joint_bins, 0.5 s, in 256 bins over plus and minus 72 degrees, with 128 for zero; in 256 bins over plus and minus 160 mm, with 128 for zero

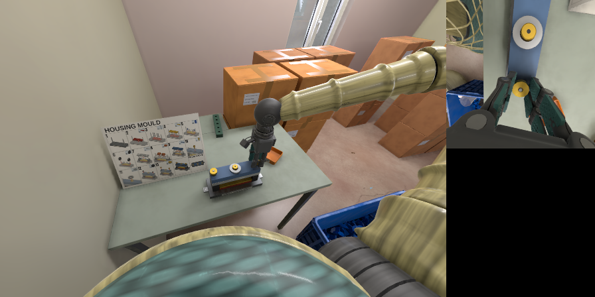R joints 144 55 35 139 105 65 163, 485 -244 139, 0 0 -100, 99 -11 0, 27. Torso joints 574. Base. Head -13 46. Camera 128 -19 624, 68 -16 -72, -23 -97 0

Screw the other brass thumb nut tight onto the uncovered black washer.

128 128 128 128 128 128 127 97 128 128 128 128 128 128
